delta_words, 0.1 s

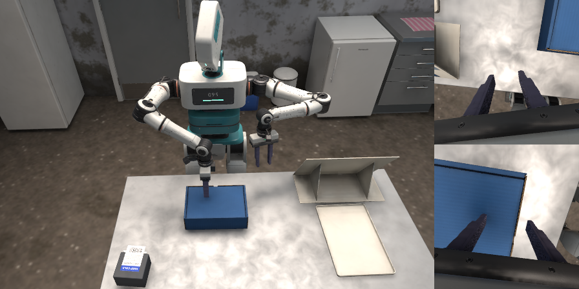R -76 1233 1086, 0 100 0, -1 0 100, 85. L 204 1173 1189, 4 99 -14, -96 0 -27, 50. Base. Camera 1333, -1 66 75, 100 2 0

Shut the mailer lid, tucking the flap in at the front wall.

R left 8 up 36 away 3 ccw 3 close 4 L right 0 B500500500
